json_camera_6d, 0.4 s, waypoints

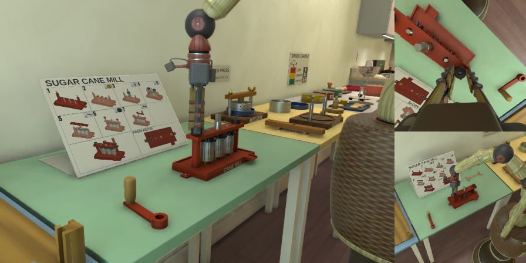R -1 -18 914, -3 97 25, 6 25 -97, 31. Base. Camera 355, 3 -97 -25
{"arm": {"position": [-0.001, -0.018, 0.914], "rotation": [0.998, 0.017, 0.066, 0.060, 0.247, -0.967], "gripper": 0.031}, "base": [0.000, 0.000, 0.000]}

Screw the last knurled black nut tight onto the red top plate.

{"arm": {"position": [-0.001, -0.018, 0.914], "rotation": [0.998, 0.015, 0.069, 0.063, 0.248, -0.967], "gripper": 0.041}, "base": [0.000, 0.000, 0.000]}
